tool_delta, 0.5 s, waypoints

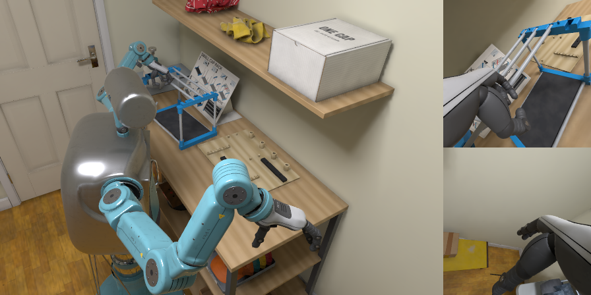R 155 609 450, 9 100 0, 100 -9 -1, 96, tips 15 -12 123, 21 106 124, 4 106 125. L -275 866 1593, 1 100 -10, -98 -1 -22, 12, tips 17 -28 106, 18 -66 108, 6 -43 74. Base. Camera 1122, 2 62 78, 100 -4 0

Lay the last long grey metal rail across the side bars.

L501500487500500500501t500500500i501500500m500500499
